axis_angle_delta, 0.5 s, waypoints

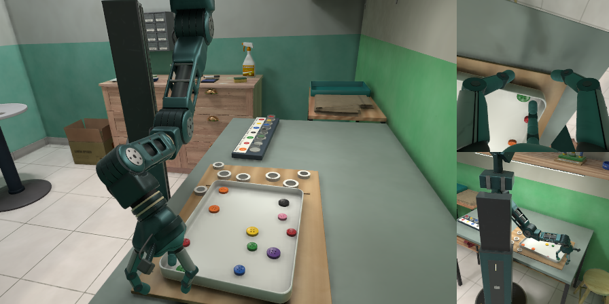R -67 -523 48, 0 0 -100, -74 68 0, 72, tips 0 -44 152, 38 22 153, -39 22 152. Base. Camera -19 -975 509, 17 90 -41, 98 -21 -4

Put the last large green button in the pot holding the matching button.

position: 0.1 -0.1 -1.4; gripper: 7.1; thumb: 0.0 0.1 0.0; index: 0.0 0.0 0.0; middle: 0.0 0.0 0.0
base: 0.0 0.0 0.0
